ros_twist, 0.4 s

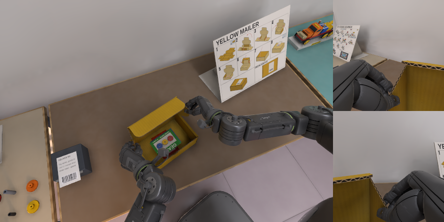R 525 -107 181, 53 40 -75, 74 -65 18, 0, tips 15 32 104, 18 48 106, 3 42 105, -10 40 102, -23 41 91. L 523 124 180, 54 -38 -75, -72 -67 -18, 0, tips 16 -34 104, 17 -49 106, 4 -42 104, -10 -41 102, -23 -41 92. Base. Camera 296 134 793, 39 -25 -89, -59 -81 -3

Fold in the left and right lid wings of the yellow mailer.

right_twist: {linear: {x: -0.001, y: -0.001, z: 0.000}, angular: {x: 0.00, y: 0.00, z: 0.00}}
right_gripper: {position: 0.000}
right_thumb: {thumb_x: 0.000, thumb_y: 0.000, thumb_z: 0.000}
right_index: {index_x: 0.000, index_y: 0.000, index_z: 0.000}
right_middle: {middle_x: 0.000, middle_y: 0.000, middle_z: 0.000}
right_ring: {ring_x: 0.000, ring_y: 0.000, ring_z: 0.000}
right_little: {little_x: 0.000, little_y: 0.000, little_z: 0.000}
left_twist: {linear: {x: 0.000, y: 0.000, z: 0.000}, angular: {x: -0.01, y: 0.00, z: 0.02}}
left_gripper: {position: 0.000}
left_thumb: {thumb_x: -0.004, thumb_y: 0.002, thumb_z: 0.000}
left_index: {index_x: 0.000, index_y: 0.000, index_z: 0.000}
left_middle: {middle_x: 0.000, middle_y: 0.000, middle_z: 0.000}
left_ring: {ring_x: 0.000, ring_y: 0.000, ring_z: 0.000}
left_little: {little_x: 0.000, little_y: 0.000, little_z: 0.000}
cmd_vel: {linear: {x: 0.000, y: 0.000}, angular: {z: 0.000}}
